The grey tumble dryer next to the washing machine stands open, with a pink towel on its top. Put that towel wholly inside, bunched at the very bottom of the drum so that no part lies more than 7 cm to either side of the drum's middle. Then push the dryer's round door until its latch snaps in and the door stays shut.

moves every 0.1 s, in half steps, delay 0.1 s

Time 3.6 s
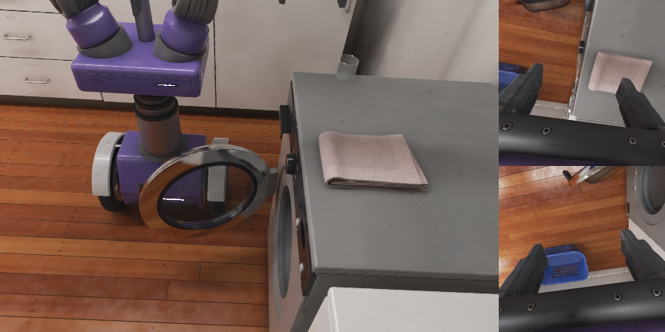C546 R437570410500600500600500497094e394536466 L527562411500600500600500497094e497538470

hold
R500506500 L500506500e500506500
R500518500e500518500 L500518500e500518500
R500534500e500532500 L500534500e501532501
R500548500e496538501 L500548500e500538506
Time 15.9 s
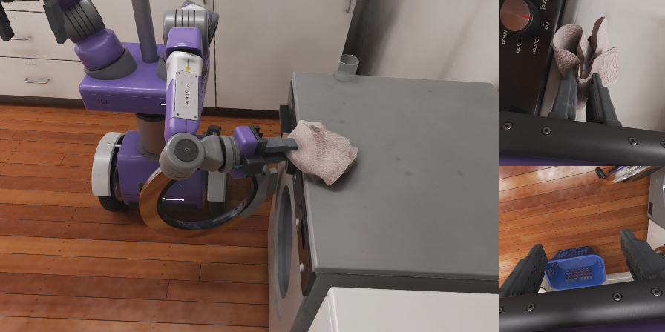C546 R396589416500600500600500497094e365545483 L525625382591522536521403508018e468590433

L504456507486502502500
L504440510477504504500
L504438510474504507500
L501444510471502510500
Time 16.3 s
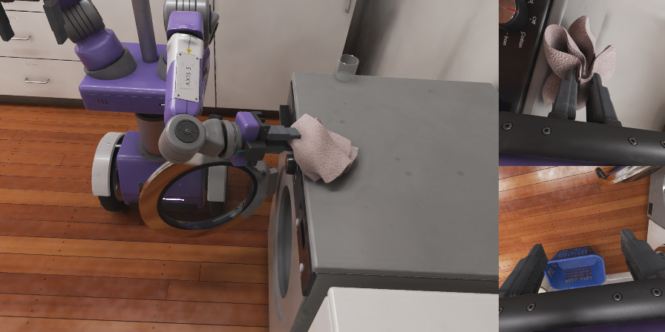C546 R396589416500600500600500497094e365545483 L526617384591527532523404517017e469581437

L498456510470500511500
L495470510469498514500
L493480507469496516500e522464534
L493484507468496518500
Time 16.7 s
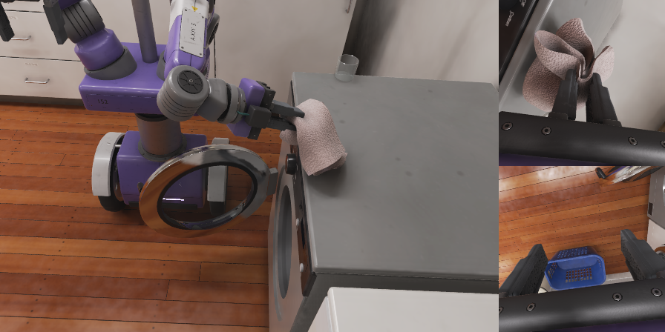C546 R396589416500600500600500497094e365545483 L526608386589539525529411535017e471569445

L493486507468496518500
L490484506468496518500
L490484506468496518500
L491484505471496518500
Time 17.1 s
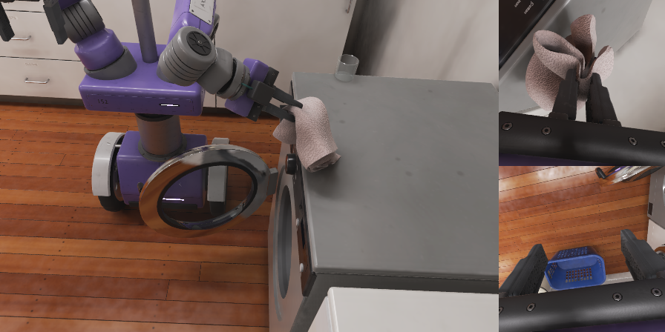C546 R396589417500600500600500497094e365545483 L524605387582555516539426555017e476562453

L491482505471496518500
L491484505468498518500
L491482505468498518500
L491482505468496518500
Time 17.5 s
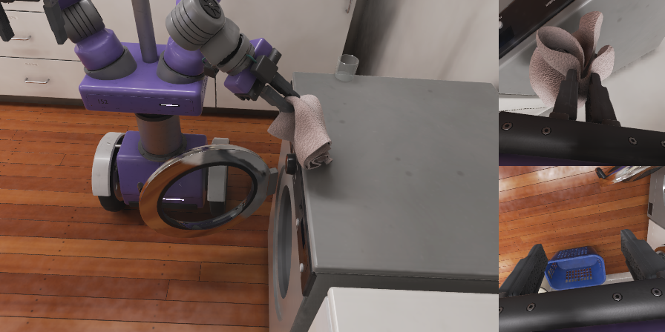C546 R396589416500600500600500497094e365545483 L522601388574568504545447571016e479555462

L490482504469496519500
L491482505469498519500
L491482505469498517500
L493482504471496515500
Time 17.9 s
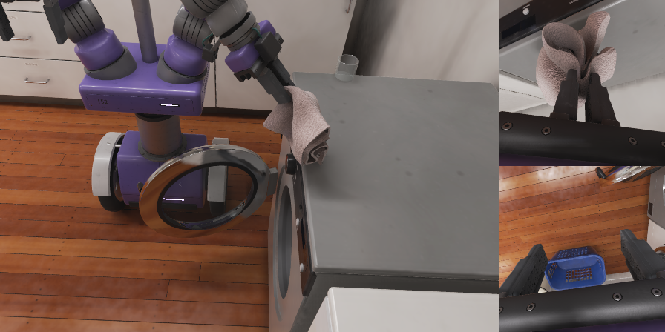C546 R396589416500600500600500497094e365545483 L520597389563577486550475583015e483550473

L491484502474496515500
L494486502479498513500
L497490503487500509500
L499496501493500504490
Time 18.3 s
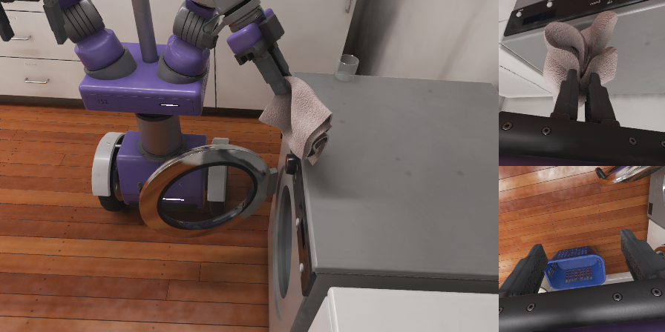C546 R396589417500600500600500497094e365545483 L518593390555579472549497587015e486547481

hold
hold
hold
L500500500500500500493
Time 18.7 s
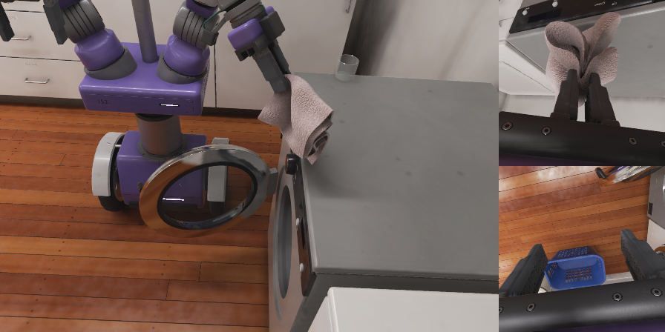C546 R396589416500600500600500497094e365545483 L518593390553579470549500587014e487547483

L500500500500500500493
L500500500500500500493
hold
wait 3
L504500496493494498500
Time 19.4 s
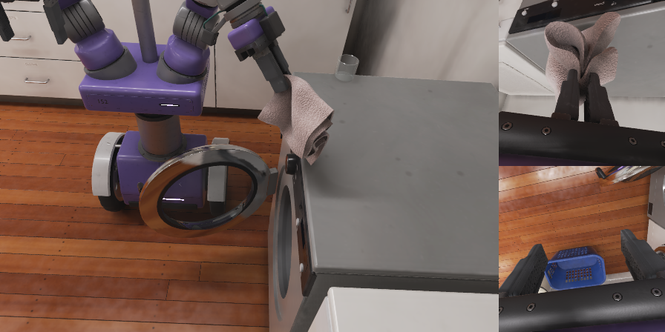C546 R396589416500600500600500497094e365545483 L518593390553579470549500587013e487547483

L507502493489488496500
L508504491485482495500
L508506491483480493500
L509506492483480493500
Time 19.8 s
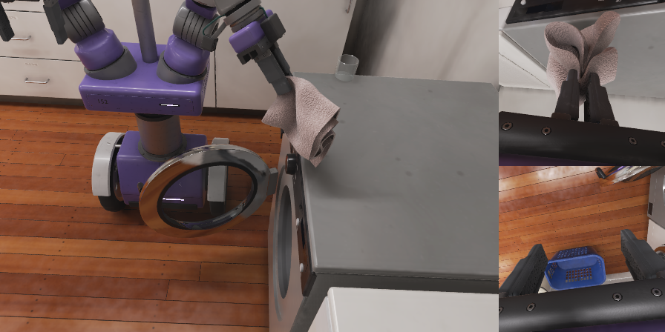C546 R396589416500600500600500497094e365545483 L519593389558576469542505591013e486547482

L510506491482480495500
L510504491482478495500
L510504491483478493500
L510506491482480492500
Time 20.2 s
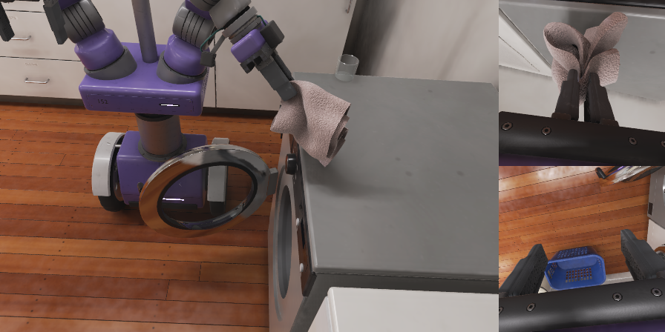C546 R396589416500600500600500497094e365545483 L521595387566569469528515595013e485548480

L510506491482480492500
L510506494483480493500
L510504494482480495500
L510506494482480495500
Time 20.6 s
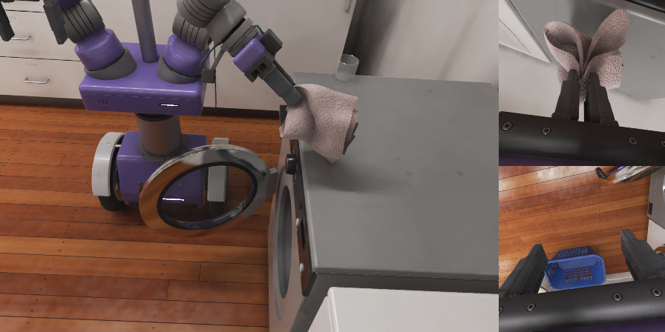C546 R396589416500600500600500497094e365545483 L524596385574561472515526595012e483549476

L507508493482482495500
L507510496482484495500
L504514499480488496500
L504516502479494497500
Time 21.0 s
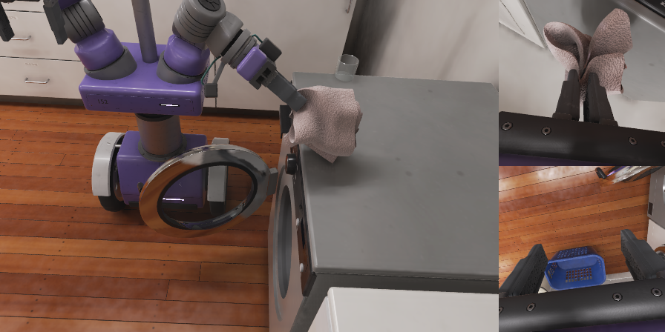C546 R396589416500600500600500497094e365545483 L525597384579556474505536593012e481550472

L503516503479498497500
L501516504480498499500
L501516504480498499500
L501518504480498499500
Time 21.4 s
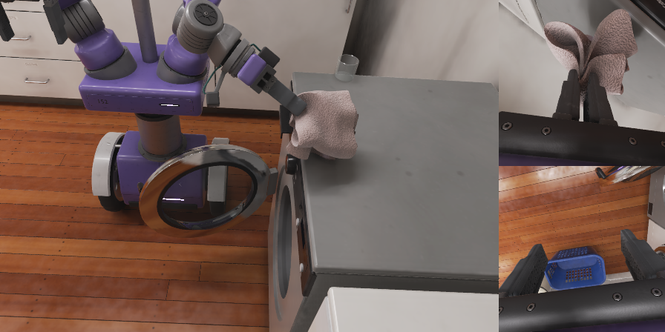C546 R396589417500600500600500497094e365545483 L526601385581549469502551586012e482549474

L501518504480498499500
L501516504479500497500
L501516504479500497500
L501514504482500500500
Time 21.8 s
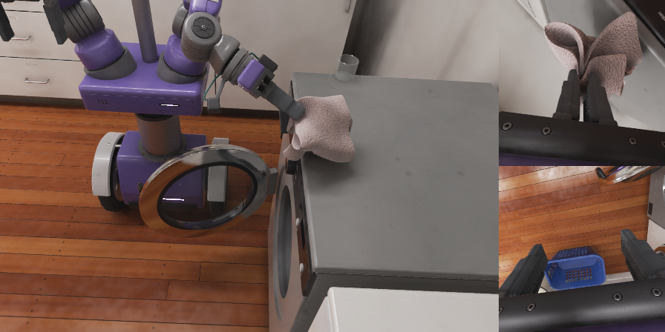C546 R396589416500600500600500497094e365545483 L526605385582543463502563578012e482549475

L500512503486498499500
L500508503492498499500
hold
hold
